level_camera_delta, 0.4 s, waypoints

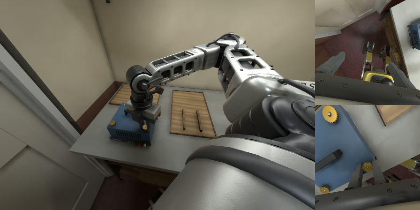R -48 348 259, 1 100 0, 88 0 -47, 24. L -305 84 -34, 0 100 0, 74 0 68, 110. Base. Head -42 42. Camera 450, 0 67 75, 100 0 0

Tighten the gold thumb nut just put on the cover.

R500500501500478500510 L501500501 B500500500
